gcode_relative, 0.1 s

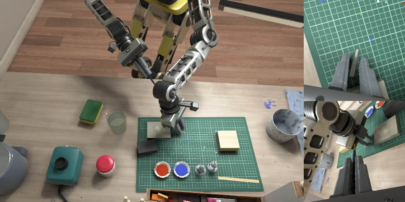R 462 327 156, 21 92 -34, 63 -40 -67, 5. L 506 530 21, -7 37 -93, 98 19 0, 17. Camera 892 708 832, -42 -35 -83, -64 77 0

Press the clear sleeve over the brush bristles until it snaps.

T1 G91 G1 X0.0 Y0.0 Z0.0 A0.0 B0.0 C0.0 S0.0
T2 G91 G1 X0.1 Y-0.1 Z-0.7
